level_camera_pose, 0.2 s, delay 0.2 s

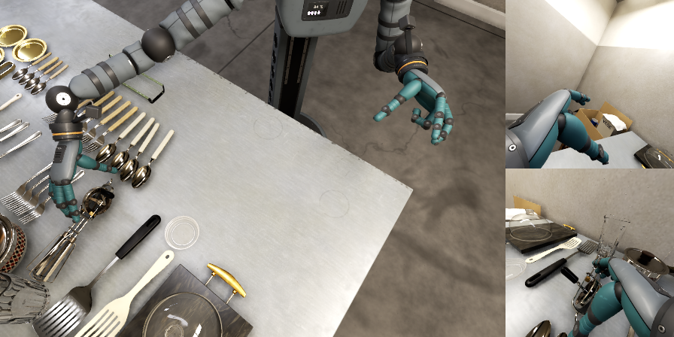R -361 689 284, 36 88 -32, -34 -19 -92, 96, tips 16 -27 117, 23 120 118, 4 109 125, -12 101 122, -30 99 100. L 317 515 364, -58 28 -77, -69 35 64, 96, tips 15 12 123, 23 -106 124, 6 -106 125, -10 -40 66, -21 -39 59. Camera 1525, 1 89 46, 100 -2 0
R410672321536588468466481408096t500500500i500500500m500500500r500500500l500500500 L579629341442528423431535564096t500500500i500500500m500500500r500500500l500500500

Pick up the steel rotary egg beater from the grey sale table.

R409673321543584466468479408096t500499500r500504500l499506499
